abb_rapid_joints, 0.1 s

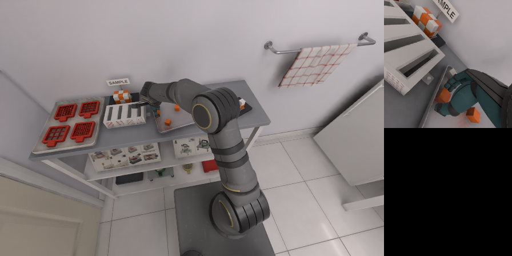R joints -13 36 21 85 -44 40 59, 554 227 26, -11 0 -99, 99 -4 -11, 38, tips 12 14 104, 18 64 106, 3 65 106. Torso joints 533. Base. Camera 12 146 596, 58 -11 -81, -18 -98 0
MoveAbsJ [-12.8,36.4,20.9,85.2,-44.0,40.3,58.8], vmax, fine, tool0;
g_MoveTo 38.3;
Set_thumb [12.4,13.6,104.4];
Set_index [17.7,64.3,105.7];
Set_middle [3.4,64.7,105.6];
Set_torso [533.3];
Set_base [0.0,0.0,0.0];

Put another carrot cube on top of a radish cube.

g_MoveTo 27.3;
Set_thumb [12.4,18.5,104.4];
Set_index [17.7,58.4,105.7];
Set_middle [3.4,58.7,105.6];
Set_base [0.2,0.1,0.0];
